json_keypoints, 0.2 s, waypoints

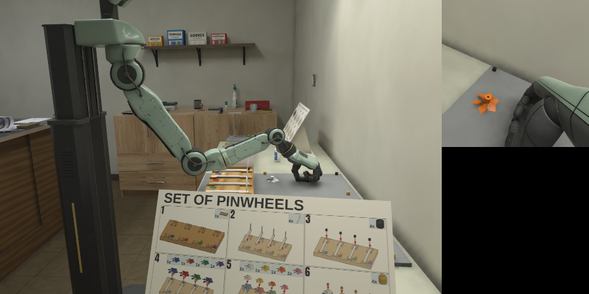R 770 159 11, 10 19 -98, 98 -18 7, 3, tips 22 39 129, 24 70 131, 8 52 90, -14 48 80. Base. Camera 476 -1281 498, -5 97 -22, 100 5 -2
{"arm": {"points": [757.8, 135.9, 127.8, 759.0, 160.9, 9.9, 781.1, 156.9, 11.4], "thumb": [22.4, 39.4, 128.7], "index": [24.3, 69.7, 130.6], "middle": [8.0, 52.4, 89.5], "ring": [-13.5, 48.2, 79.6]}, "base": [0.0, 0.0, 0.000]}

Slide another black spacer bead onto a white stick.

{"arm": {"points": [757.9, 135.9, 129.1, 760.3, 160.7, 11.3, 780.0, 157.2, 12.7], "thumb": [22.9, 47.0, 124.6], "index": [25.3, 63.5, 127.0], "middle": [8.0, 51.9, 86.1], "ring": [-13.5, 48.2, 76.2]}, "base": [0.2, 0.0, 0.000]}
